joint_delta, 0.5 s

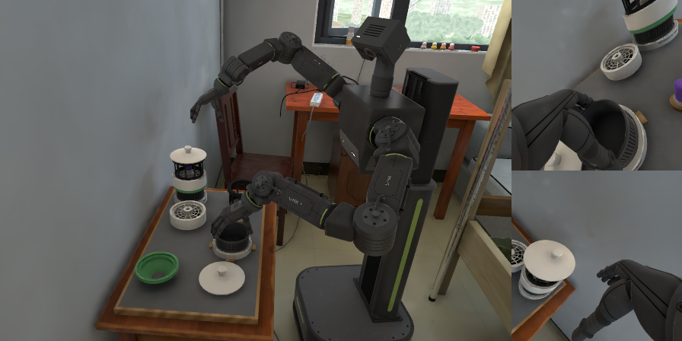R joints 129 34 -124 94 -91 57 -119, 601 -149 284, 0 0 -100, 100 0 0, 81, tips 13 -10 103, 18 89 104, 3 90 105, -11 90 102, -24 88 86. L joints 52 60 -61 114 47 -65 50, 528 231 79, -1 -6 -100, -100 9 0, 81, tips 13 13 102, 18 -93 103, 3 -92 105, -11 -88 102, -24 -82 89. Torso joints 620. Base. Camera 572 1109 742, -11 -88 -46, -99 10 3

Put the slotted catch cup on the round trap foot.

L509503507502513494496500t500504499i500496497m500496498r500496499l500497498 B500500500
